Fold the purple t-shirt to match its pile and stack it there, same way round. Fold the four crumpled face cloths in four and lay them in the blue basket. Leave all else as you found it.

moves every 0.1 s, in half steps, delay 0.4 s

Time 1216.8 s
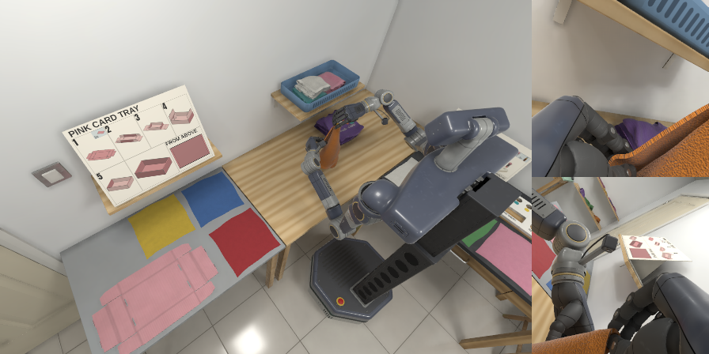C555 R588719481440579508433456440000t516543622i521557625m504556624r488552622l472555609e691737477 L578749483576537553556503418000t515463625i521449626m504450626r487453622l473451610e588767373

R503498497500500497500 L490492490499498507500
R504498499497502497500 L479486482497498514500
R506498497494504494500 L470478476496496518500
R506498497494506494500 L466474475493496521500
R506500497494506494500 L466468472492496523500
R504504499493506493500 L465464470492494525500
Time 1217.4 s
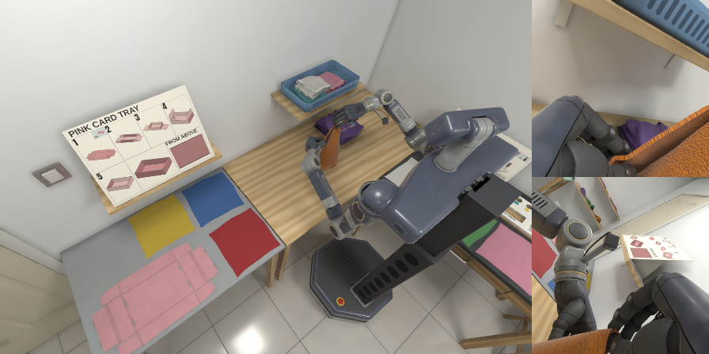C555 R588719481441580508433456441000t516543622i521557625m504556624r488552622l472555609e691737477 L576748482573542554557505418000t515463625i521449626m504450626r487453622l473451610e587767373

R501506499492508492500 L466458469493494527500
R500508497490508493500 L469456469492496528500
R497512497492508494500 L470454470492496528500
R494514497493508493500 L473452470492494528500
R492516494492506492500 L477450472492494528500
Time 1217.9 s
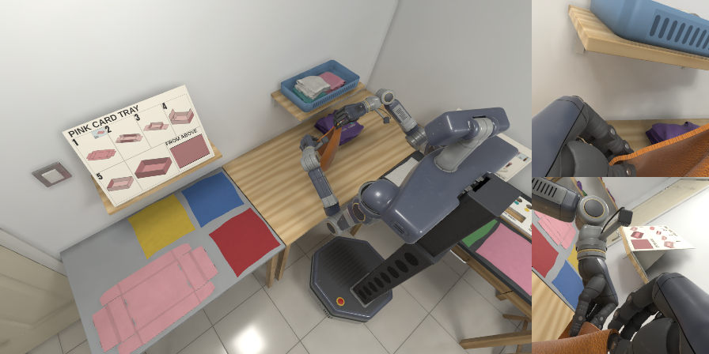C555 R589720481447584505426457448000t515543622i521557625m504556624r488552622l472555609e692735477 L565740475559561553559513420000t515463625i521449626m504450626r487453622l473451610e583766378

R489516494492506492500 L479450473492494525500
R486516494493506493500 L484454476493496524500
R486514492494506494500 L489458480494496523500
R487514493496506496500i499491497 L492464483494496520500
R487512493496504496500 L494470486494498514500
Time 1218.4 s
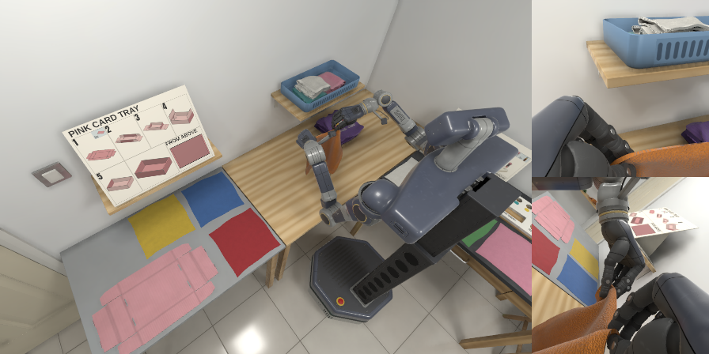C555 R587725480453588501420458458000t516543622i521557625m504557624r488552622l472555609e691736478 L557727467536579550559523422000t515463625i521449626m504450626r487453622l473451610e577761388

L499480490497500508500
Rm500499500 L500492494500500503500
L500498497
Rl500499500
hold
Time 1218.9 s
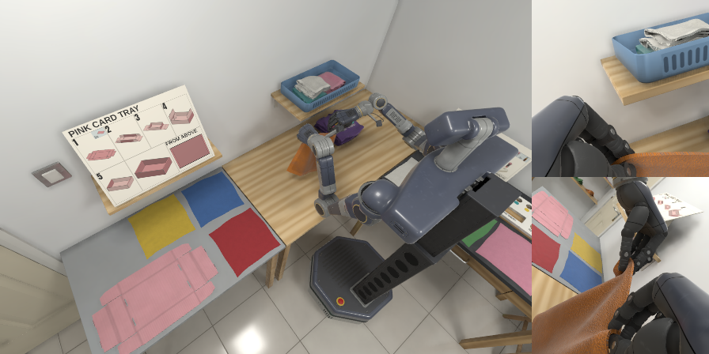C555 R584728478456590499417459462000t515544622i521558625m504554623r488552622l472555609e689736478 L555720463523585547557527423000t515463625i521449626m504450626r487453622l473451610e572756395

hold
hold
hold
hold
hold
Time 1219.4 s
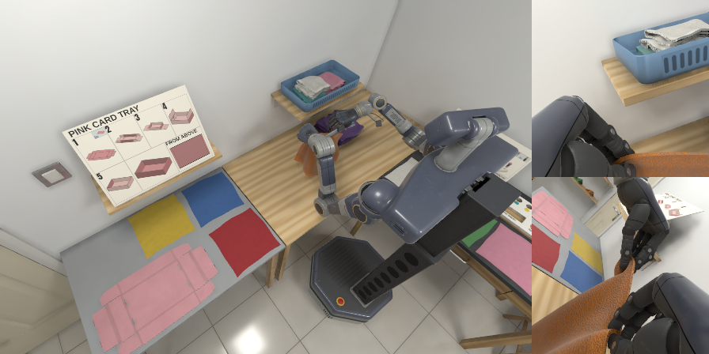C555 R584728478456590499417459462000t515544622i521558625m504554623r488552622l472554609e689736478 L555720463523585547557528423000t515463625i521449626m504450626r487453622l473451610e572756395

hold
hold
hold
hold
hold
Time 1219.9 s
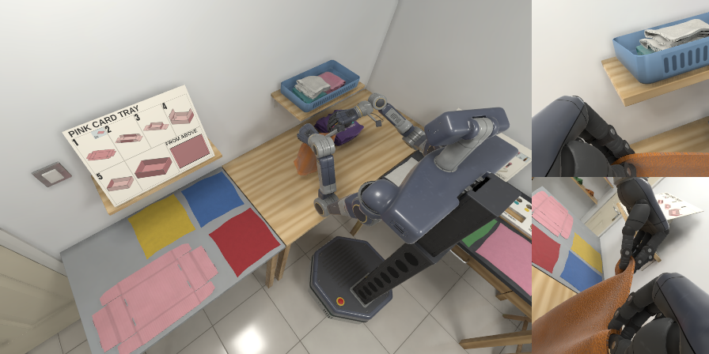C555 R584728478456590499417459462000t515544622i521558625m504554623r488552622l472554609e689736478 L555720463523585547557527423000t515463625i521449626m504450626r487453622l473451610e572756395

hold
hold
hold
hold
hold
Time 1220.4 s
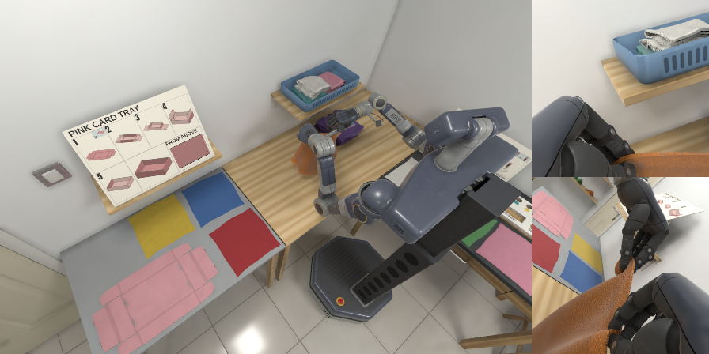C555 R584728478456590499417459462000t515544622i521558625m504554623r488552622l472554609e689736478 L555720463523585547557527423000t515463625i521449626m504450626r487453622l473451610e572756395

hold
hold
hold
hold
hold
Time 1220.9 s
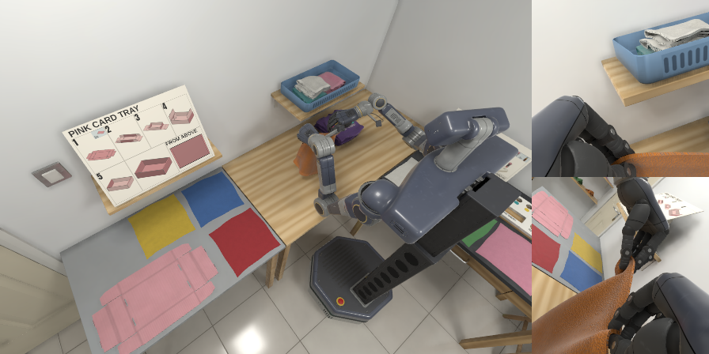C555 R584728478456590499417459462000t515544622i521558625m504554623r488552622l472554609e689736478 L555720463523585547557527423000t515463625i521449626m504450626r487453622l473451610e572756395

hold
hold
hold
hold
hold
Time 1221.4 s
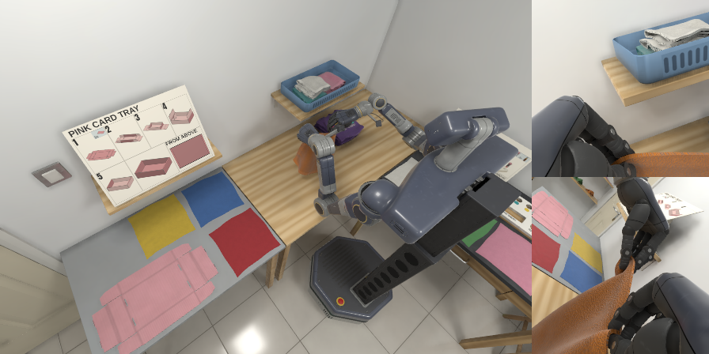C555 R584728478456590499417459462000t515544622i521558625m504554623r488552622l472554609e689736478 L555720463523585547557527423000t515463625i521449626m504450626r487453622l473451610e572756395

hold
hold
hold
hold
hold
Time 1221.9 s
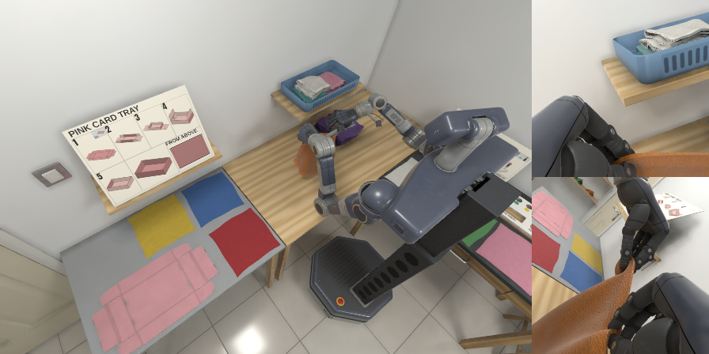C555 R584728478456590499417459462000t515544622i521558625m504554623r488552622l472554609e689736478 L555720463523585547557527423000t515463625i521449626m504450626r487453622l473451610e572756395

hold
hold
hold
hold
hold
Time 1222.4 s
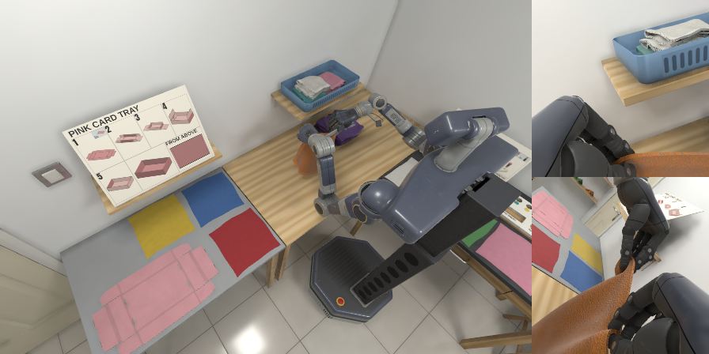C555 R584728478456590499417459462000t515544622i521558625m504554623r488552622l472554609e689736478 L555720463523585547557527423000t515463625i521449626m504450626r487453622l473451610e572756395

hold
hold
hold
hold
R501498499
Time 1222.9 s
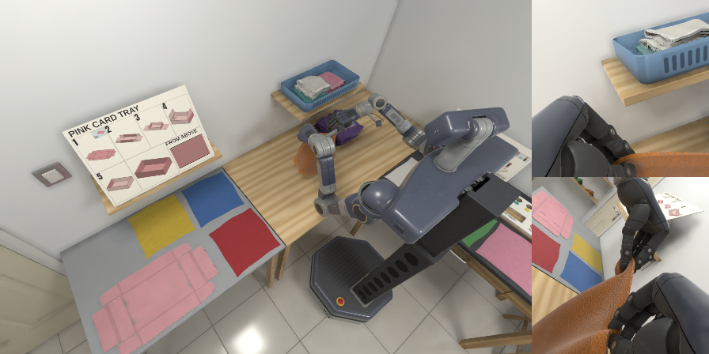C555 R584728478456590499417459462000t515544622i521558625m504554623r488552622l472554609e689736478 L555720463523585547557527423000t515463625i521449626m504450626r487453622l473451610e572756395

Rt501502499i500494498m500502501r500503500l500504500
R501496499t500493501i500500499m500506501r500508500l500507500
R501496499t500489502i500503500m500507502l500509500
R501496499t500485501i500507500m500511501r500508499l501508500
R500494497t500491501i500506500m500507501r500505500l500506500
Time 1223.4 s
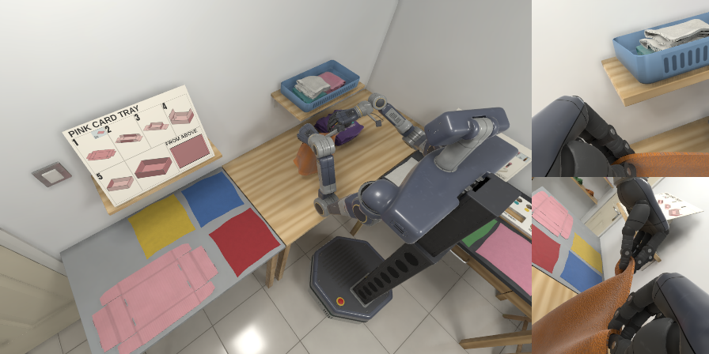C555 R584728478456590499417459462000t515543623i521558625m504555624r488554622l472556609e689736478 L555720463523585547557527423000t515463625i521449626m504450626r487453622l473451610e572756395

Rt500491500i500509500m500509500r500509500l500509500
R501496499499502499500t500497500i500504500m500503500r500506500l500505500 L500498497500500500500
R510498504496504493500t500496500i500504500m500504500r500506500l500506500e507488507 L499496496499498504500
R518500510493508487500t500497500i500502500r500504500e511480511 L496494493496494510500
R524502513490510484500l500503500 L494494492493492513500
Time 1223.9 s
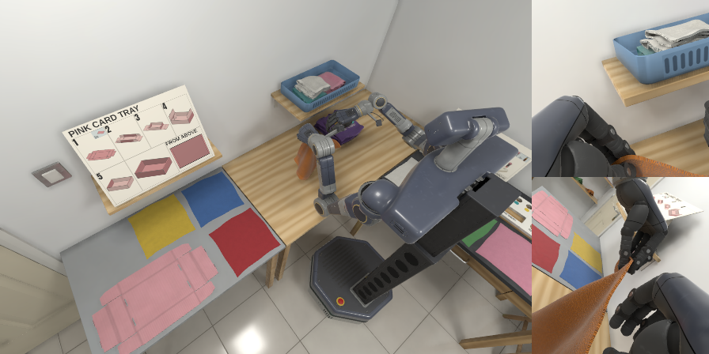C555 R584727478457590499417460462023t515528624i521566625m504566625r488564622l472566609e688735478 L555720463523585547557528423000t515463625i521449626m504450626r487453622l473451610e572756395

R525502514490510484500t500497500m500502500r500502500l500502500 L494494492492492514500
R525502514492510483500i500501500 L492492492493492516500
R521504513490510484500m500501500 L490492490492492517500
R510512504484512493500 L489492489490490518500
R496522496480516500500 L489492489490488518500
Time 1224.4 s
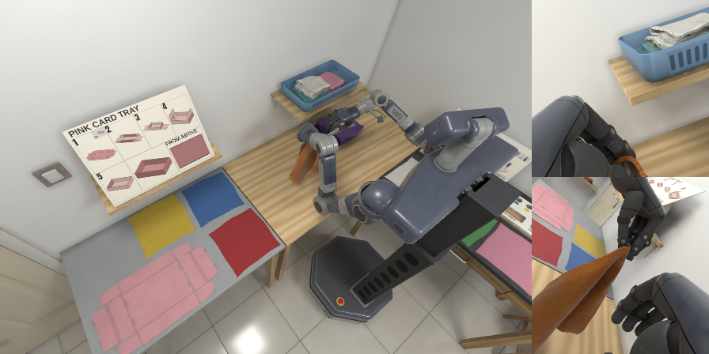C555 R590728482468595495410468472032t515523624i521570625m504571625r488571621l472573609e691731480 L553719462511589544559529425000t515463625i521449626m504450626r487453622l473451610e570754396

R490526490479516504500 L489490489492488520500
R490526490479516504500 L489490489490490521500
R492526492477518506500 L487492487489488523500
R492526492477518506500 L487492487489488523500
R490526490479516504500e507530476 L489492489489488520500
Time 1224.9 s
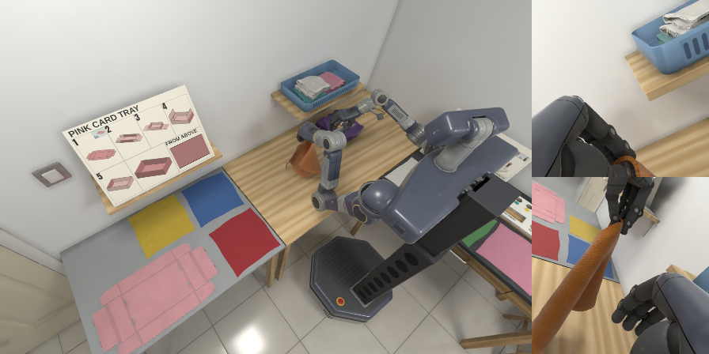C555 R590733482470594483406468490034t515522624i521571625m504571625r488571621l472573609e692734478 L549717459491593536561534428000t515463625i521449626m504450626r487453622l473451610e568752399

R490526490479516504500 L489492489489488520500
R492526492479518504500 L489492489489488523500
R492526492477518506500 L486492489489488523500
R490526490477516506500 L487492490490488521500
R490526490479516504500 L489494489490488518500
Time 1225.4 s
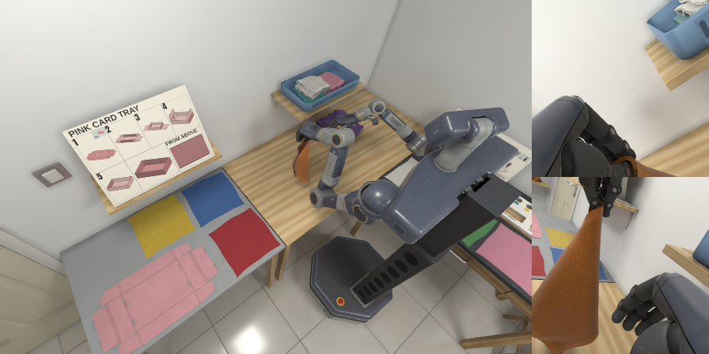C555 R588740480462588470407464510034t515522624i521571625m504571625r488571621l472573609e694743471 L545715457471592525561538431000t515463625i521449626m504450626r487453622l473451610e566749401

R492526492479518504500 L490494490490490518500
R493526490477518506500r500501500l500501500 L490494490492490517500
R492526489477516506500 L490494490493492516500e506504500
R490526490479516504500 L492494492493492516500e511506500
R492528492477516503500 L493496493493492513500e513506499
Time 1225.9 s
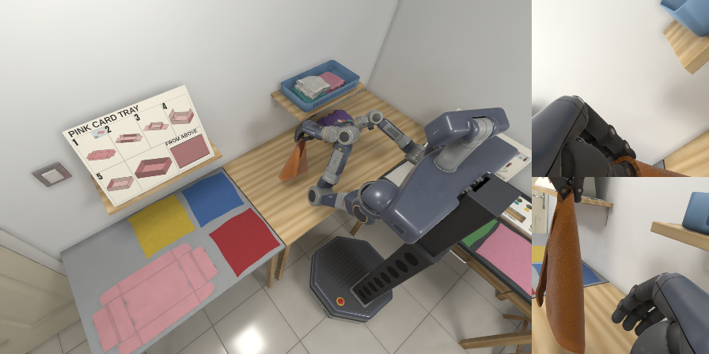C555 R585747478453578459413464533034t515522624i521571625m504571625r488571621l472573609e694753461 L541713454451587511561543433000t515463625i521449626m504450626r487453622l473451610e564748401

R493528490477516503500 L494498494494494511500e510506499
R492528489479518504500 L496498496e506504497
R490526490479518504500i500501500m500501500
R492526489479516504500
R492528489477516506500
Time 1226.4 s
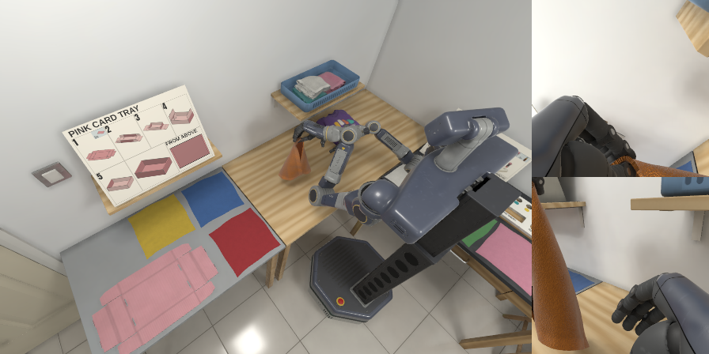C555 R582754475443566451421470553034t515522624i521571625m504571625r488572622l472574609e693760449 L538712452440580502560547435000t515463625i521449626m504450626r487453622l473451610e566749401

R492528489477518506500
R492528489479518504500
R492526489479516504500
R492528489477516503500
R493528490477516503500
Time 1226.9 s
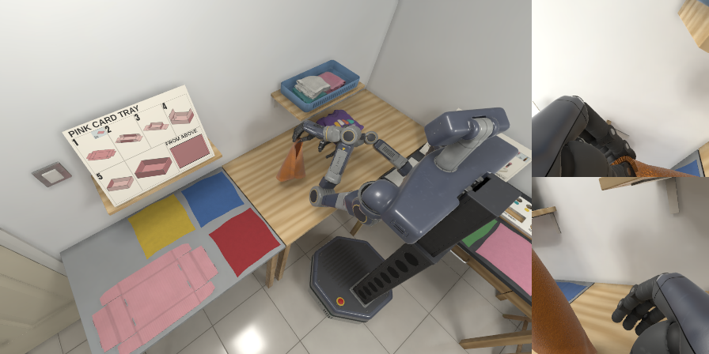C555 R579761472431552449432480571035t515522624i521572625m504572625r488572622l472574609e689766434 L538712452439579502559547435000t515463625i521449626m504450626r487453622l473451610e566749401

R493526490479516504500
R496514493487510504500
R499504496
hold
hold
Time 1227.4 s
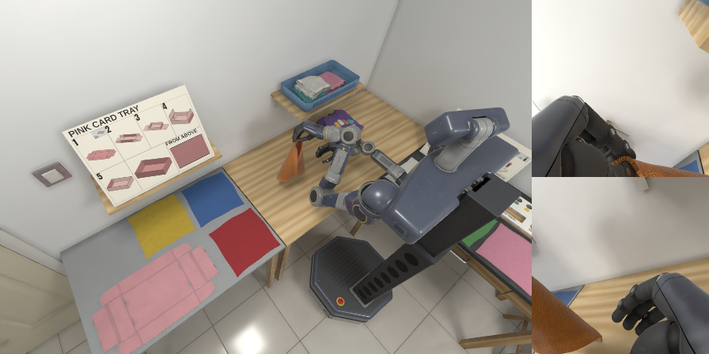C555 R576768470422538451445494583035t515522624i521572625m504572625r488572622l472574609e684769419 L538712452439579502559547435000t515463625i521449626m504450626r487453622l473451610e566749401

hold
hold
hold
R504498499
hold
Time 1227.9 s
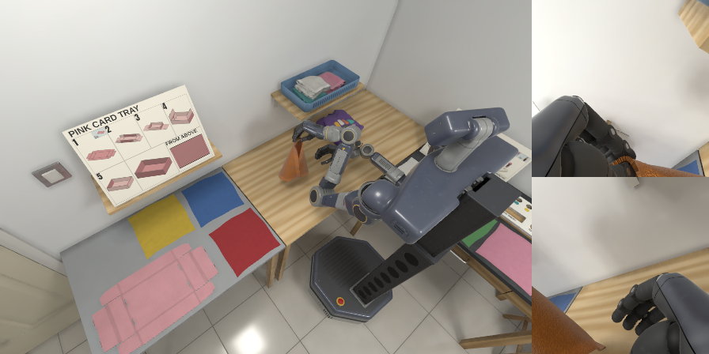C555 R576769470421537452446495584035t515522624i521572625m504572625r488572622l472574609e684769418 L538712452439579502559547435000t515463625i521449626m504450626r487453622l473451610e566749401

R501498499
hold
hold
hold
hold
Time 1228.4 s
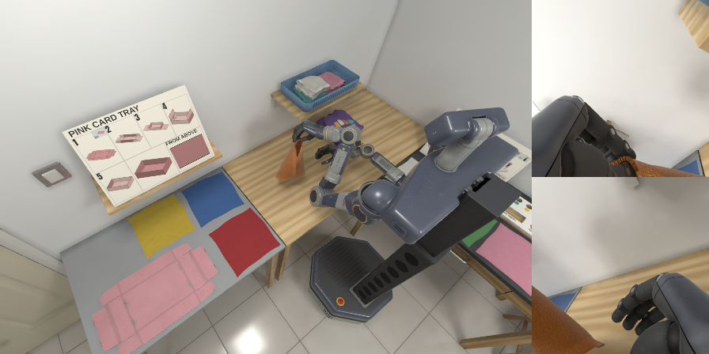C555 R576769470421537452446495584035t515522624i521572625m504572625r488572622l472574609e683769418 L538712452439579502559547435000t515463625i521449626m504450626r487453622l473451610e566749401

hold
hold
hold
hold
hold
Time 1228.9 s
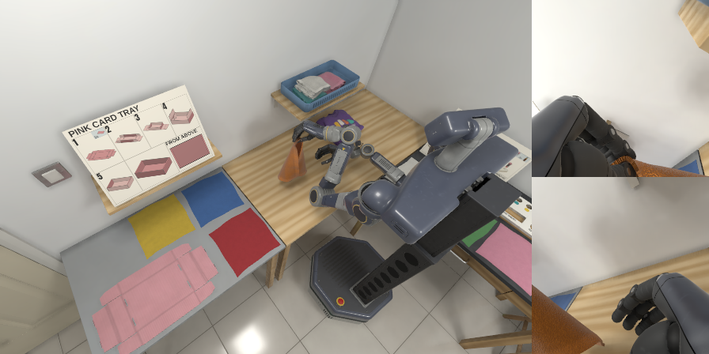C555 R576769470421537452446495584035t515522624i521572625m504572625r488572622l472574609e683769418 L538712452439579502559547435000t515463625i521449626m504450626r487453622l473451610e566749401

hold
hold
hold
hold
hold
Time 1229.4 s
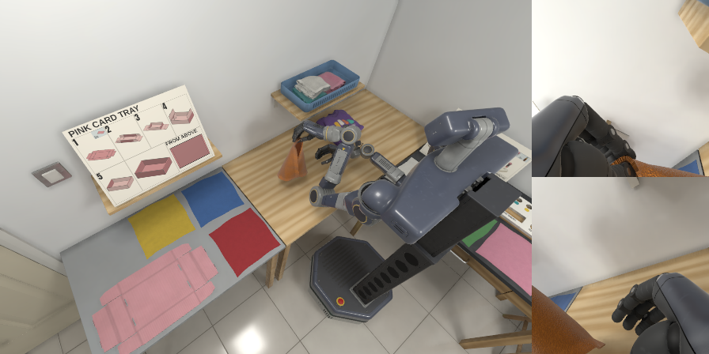C555 R576769470421537452446495584035t515522624i521572625m504572625r488572622l472574609e683769418 L538712452439579502559547435000t515463625i521449626m504450626r487453622l473451610e566749401

hold
hold
hold
hold
hold
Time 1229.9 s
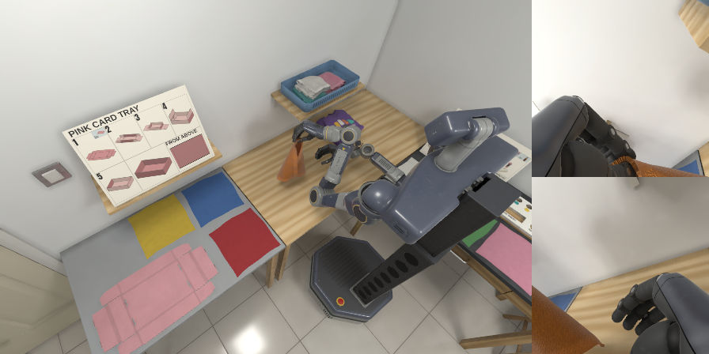C555 R576769470421537452446495584035t515522624i521572625m504572625r488572622l472574609e683769418 L538712452439579502559547435000t515463625i521449626m504450626r487453622l473451610e566749401

hold
hold
hold
hold
hold
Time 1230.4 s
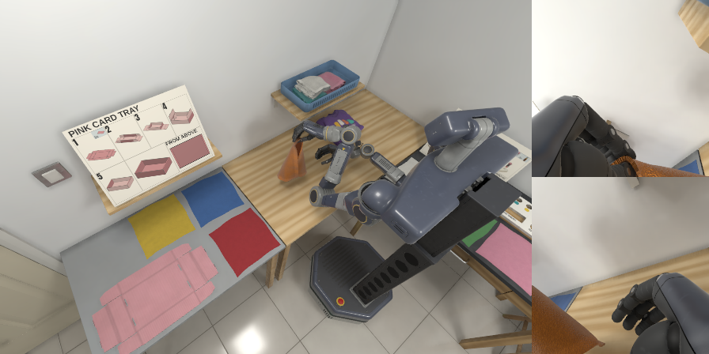C555 R576769470421537452446495584035t515522624i521572625m504572625r488572622l472574609e683769418 L538712452439579502559547435000t515463625i521449626m504450626r487453622l473451610e566749401

hold
hold
hold
hold
hold
